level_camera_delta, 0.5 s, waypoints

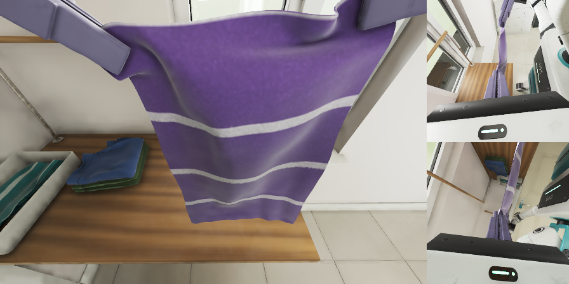R 121 3 155, -91 32 25, -20 18 -96, 2. L -86 34 152, 73 66 18, 21 3 -98, 2. Base. Head 0 42. Camera 469, 0 67 74, 100 0 0

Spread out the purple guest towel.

R504512439501481493498 L497487440501515508501 E499500
